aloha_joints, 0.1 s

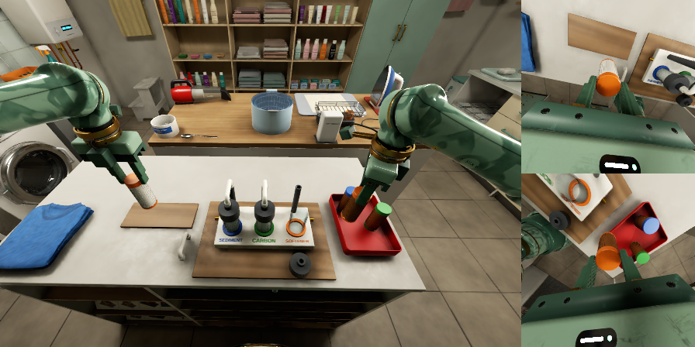R joints 71 50 -60 114 132 -135 -133, 422 -244 228, 0 0 -100, 88 -48 0, 41. L joints 103 60 -96 107 129 -110 81, 445 312 250, 1 1 -100, 0 -100 -1, 41. Torso joints 411. Base. Head 0 45. Camera 124 1 590, 71 0 -71, 1 -100 0
[1.792, 1.054, -1.676, 1.866, 2.254, -1.915, 1.421, 0.37, 1.238, 0.879, -1.047, 1.987, 2.300, -2.359, -2.315, 0.37, 0.411, 0.000, 0.000, 0.000, 0.007, 0.786]

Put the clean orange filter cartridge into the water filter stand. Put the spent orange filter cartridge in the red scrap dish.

[1.861, 0.969, -1.739, 2.002, 2.270, -1.854, 1.604, 0.28, 1.131, 1.045, -0.960, 2.017, 2.245, -2.298, -2.399, 0.28, 0.407, 0.000, 0.000, 0.000, 0.005, 0.786]
